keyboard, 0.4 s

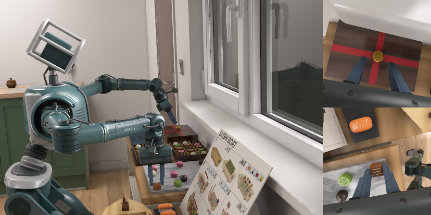R -41 505 1376, 0 100 0, -99 0 -13, 26. L 41 454 2134, 42 91 6, 14 0 -99, 46. Base. Camera 544, -1 18 98, 100 5 0

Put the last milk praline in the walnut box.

R> r12 w1 q2 x3
